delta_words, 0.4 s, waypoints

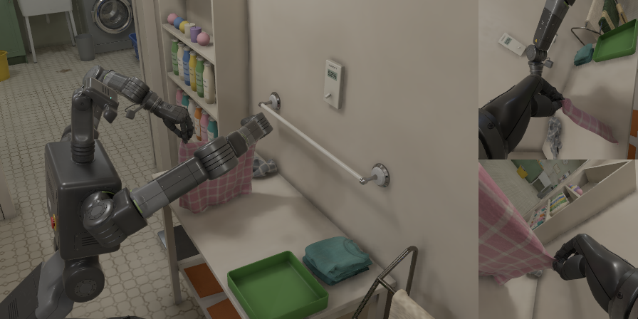R 25 847 1591, 15 89 44, -34 -37 86, 0, tips 16 45 122, 19 59 126, 4 58 125, -12 52 122, -27 54 109. L -204 779 1480, 28 95 10, -92 24 32, 0, tips 13 -50 122, 23 -53 126, 4 -53 127, -13 -47 122, -28 -49 109. Base. Camera 1841, -1 50 86, 100 2 0

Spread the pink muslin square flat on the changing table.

R right 21 down 37 near 40 tipaway 0t502522489i500481492m500492497r500501500l499501500 L right 20 down 37 near 40 tipright 1t506476487i496520491m501511494r500500500l500500500 B500500500
